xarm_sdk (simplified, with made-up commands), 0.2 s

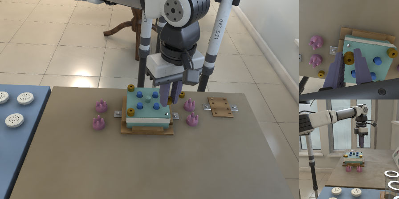R 671 93 109, -1 1 -100, 70 -72 -1, 17. Base. Camera 1074 155 489, -70 -19 -69, -33 94 8
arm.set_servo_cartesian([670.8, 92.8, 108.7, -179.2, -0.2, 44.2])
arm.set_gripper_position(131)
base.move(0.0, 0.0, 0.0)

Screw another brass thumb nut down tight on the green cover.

arm.set_servo_cartesian([670.6, 93.1, 108.6, -179.3, -0.1, 44.7])
arm.set_gripper_position(84)
base.move(0.1, 0.0, 0.0)
